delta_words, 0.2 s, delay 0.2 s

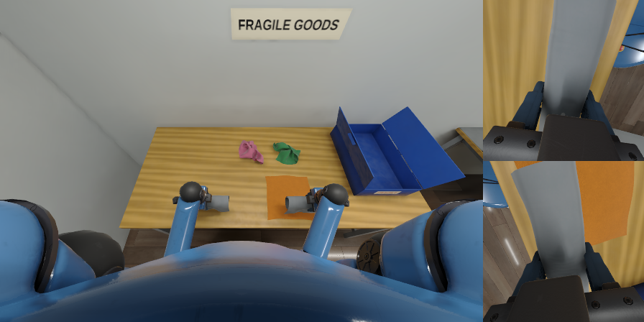R 327 755 237, 1 98 17, 1 -17 98, 56. L -173 754 245, 0 98 18, -2 18 -98, 55. Base. Head 0 58. Camera 902, 0 85 53, 100 0 0

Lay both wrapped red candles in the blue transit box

R up 1 close 11 L up 1 tipaway 0 close 10 B498407496
